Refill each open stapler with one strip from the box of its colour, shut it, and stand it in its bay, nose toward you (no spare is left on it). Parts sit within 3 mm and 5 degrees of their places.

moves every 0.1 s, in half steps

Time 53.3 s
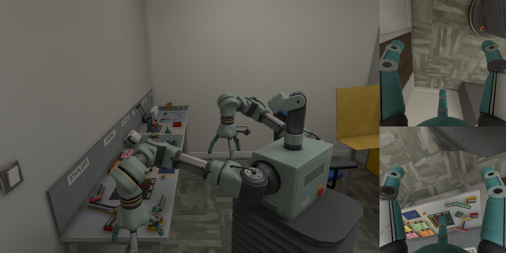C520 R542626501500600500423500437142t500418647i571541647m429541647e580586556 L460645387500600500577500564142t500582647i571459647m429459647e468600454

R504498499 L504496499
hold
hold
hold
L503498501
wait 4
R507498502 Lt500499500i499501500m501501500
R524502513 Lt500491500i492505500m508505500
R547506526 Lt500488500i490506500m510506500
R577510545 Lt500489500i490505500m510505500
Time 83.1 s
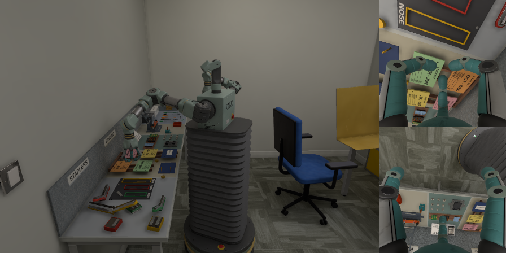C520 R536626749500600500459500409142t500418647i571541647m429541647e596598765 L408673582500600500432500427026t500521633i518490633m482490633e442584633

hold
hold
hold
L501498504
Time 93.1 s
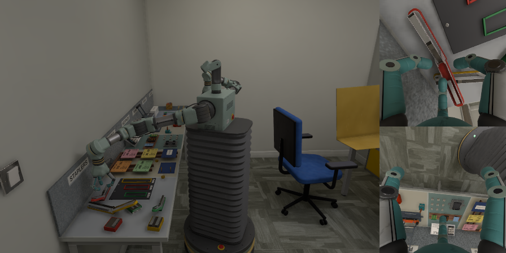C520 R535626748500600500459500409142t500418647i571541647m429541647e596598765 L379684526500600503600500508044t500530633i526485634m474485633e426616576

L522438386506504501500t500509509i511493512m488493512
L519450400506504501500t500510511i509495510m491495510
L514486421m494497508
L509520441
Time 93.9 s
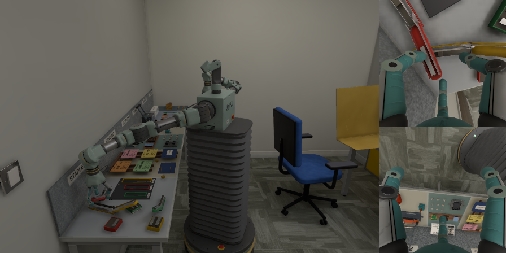C520 R535625748500600500459500409142t500418647i571541647m429541647e596598765 L383684503500600507600500506071t500543646i538478646m462478646e432615548

L500518528t500496494i496503494m505502494
L498510530t500495494i496502494m504502494
L499504522t500496494i496502494m503502494
L500500512t500497500i497502500m503502500
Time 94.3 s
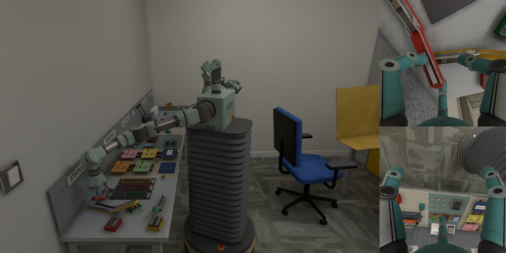C520 R535626748500600500459500409142t500418647i571541647m429541647e596598765 L382687507499600507600500506058t500537639i532482639m468481639e431617553

Lt500495500i494503500m506504500
Lt500493499i492505499m509505499
Li493504497m508504497
hold
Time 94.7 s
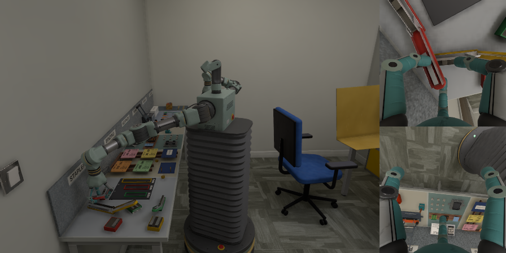C520 R535625748500600500459500409142t500418647i571541647m429541647e596598765 L382687508499600507600500506046t500530637i528485638m472485639e430617553

hold
hold
L500500496t500503500i499499500m501499499
L497502494
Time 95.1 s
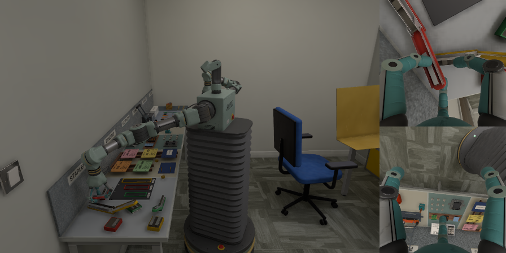C520 R535625748500600500459500409142t500418647i571541647m429541647e596598765 L382687508499600507600500506045t500530637i527486637m473486638e431617553

L495504493t500501500i497501500m504501499
L497502496t500501501i499499501m502500500
L498494498t500499500i497500500m504502499
L498488500t500501500i499499501m502500499
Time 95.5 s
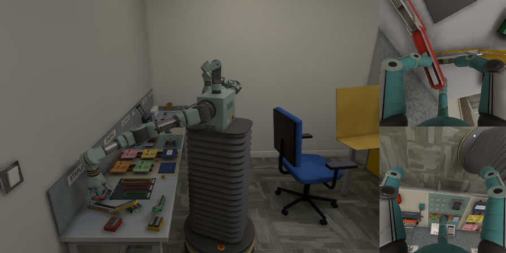C520 R535625748500600500459500409142t500418647i571541647m429541647e596598765 L381687507499600508600500506047t500532638i527486637m472485639e432617550

L498480502t500499500i497500500m505502498
L497476506t500501500i499499500m502500499
L499470510t500499500i497500499m503501499
L498468514t500501500i500499500m500499500
